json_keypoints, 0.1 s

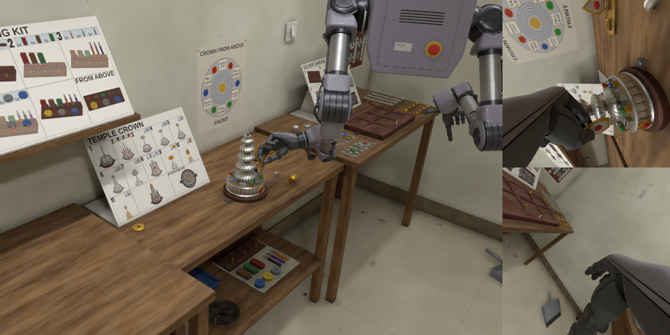R 307 -283 187, 12 -38 -92, 92 -30 24, 96, tips 15 -12 123, 26 105 124, 5 106 125, -16 106 122, -40 102 103. L -63 432 144, -74 54 -41, -55 -83 -10, 0, tips 15 -39 124, 21 -54 125, 5 -54 125, -12 -42 56, -28 -40 51. Base. Camera -1585 289 888, 89 11 -45, 15 -99 5
{"right": {"points": [292.5, -238.1, 297.7, 253.6, -265.7, 173.3, 360.5, -300.5, 201.6], "thumb": [15.0, -12.1, 123.1], "index": [25.9, 105.4, 124.4], "middle": [5.0, 106.3, 125.3], "ring": [-16.1, 106.2, 121.7], "little": [-39.7, 102.0, 103.2]}, "left": {"points": [25.6, 367.6, 192.9, -68.7, 423.7, 143.3, -57.8, 440.3, 145.2], "thumb": [14.9, -39.4, 124.4], "index": [21.0, -54.2, 125.5], "middle": [5.0, -53.7, 125.4], "ring": [-11.7, -42.0, 56.0], "little": [-27.7, -39.8, 51.0]}, "base": [0.0, 0.0, 0.000]}

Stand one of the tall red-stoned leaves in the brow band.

{"right": {"points": [293.3, -238.0, 298.0, 254.6, -265.8, 173.5, 361.5, -300.6, 202.1], "thumb": [15.0, -12.0, 123.1]}, "left": {"points": [11.7, 371.9, 181.9, -82.8, 428.6, 133.3, -71.8, 445.2, 135.5], "thumb": [15.9, -49.5, 121.2], "index": [21.1, -48.6, 123.5], "middle": [5.0, -48.3, 122.5], "ring": [-11.6, -42.1, 55.9], "little": [-27.4, -39.8, 50.9]}}
